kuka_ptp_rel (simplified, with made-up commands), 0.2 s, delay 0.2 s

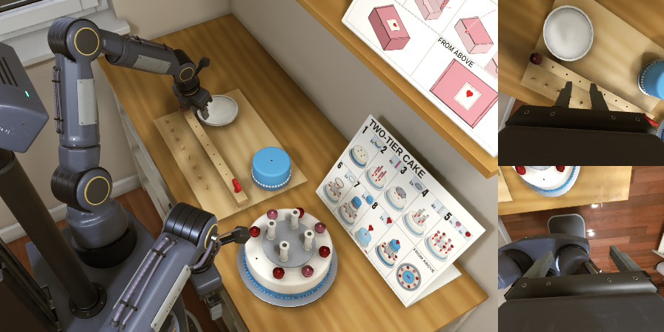R joints -38 -24 -2 123 -17 93 37, 200 -199 333, 0 0 -100, 0 -100 0, 110. L joints 28 22 4 102 -31 38 19, 458 419 141, 21 8 -97, 41 -91 1, 34. Torso joints 589. Base. Camera 95 -614 1238, 28 55 -78, 88 -47 -1

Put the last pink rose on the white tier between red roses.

L: PTP_REL {A1 4.08, A2 3.19, A3 -0.84, A4 -5.55, A5 2.82, A6 0.67, A7 -2.83}
